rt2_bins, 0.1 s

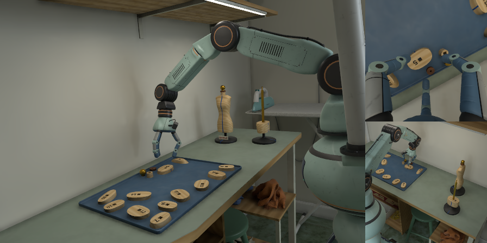R 607 108 79, -4 28 -96, 80 58 13, 73, tips 0 -44 146, 38 22 147, -39 22 147. Base. Camera -131 950 419, 58 -79 -19, -81 -58 -9

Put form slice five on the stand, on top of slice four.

0 128 130 124 128 128 129 124 128 128 128 128 128 128 128 128 128 128 128 128
